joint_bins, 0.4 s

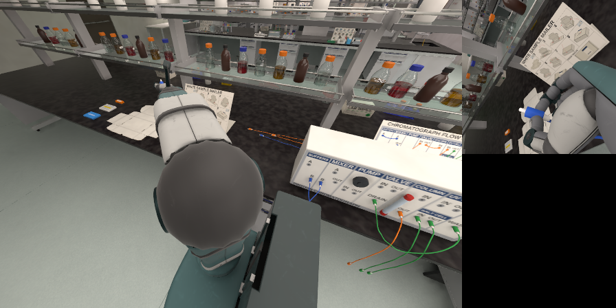R joints 42 -15 122 0 118, 468 -341 1316, 98 -18 4, -13 -83 -54, 0, tips 17 35 106, 18 57 108, 7 45 63. Torso joints 606. Base. Head -66 46. Camera -27 99 1559, 29 -64 -72, -91 -41 0

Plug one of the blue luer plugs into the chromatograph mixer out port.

115 132 116 136 134 1 128 128 128 128 130 129 128 128 128 128 128 128 128 128 128
